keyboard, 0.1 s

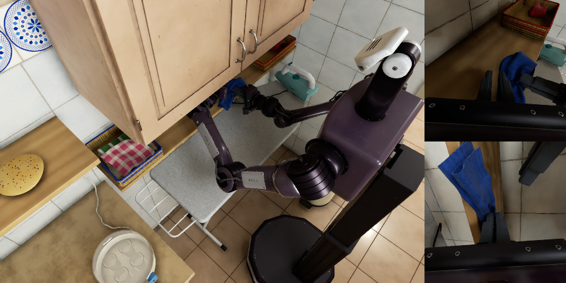R 93 984 995, -67 22 71, -15 -97 16, 3. L 16 935 983, 24 47 85, 96 0 -28, 9. Base. Camera 2140, -1 81 58, 100 2 0

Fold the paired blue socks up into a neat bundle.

R> x3 L> a5 r3 s10 q2 z16
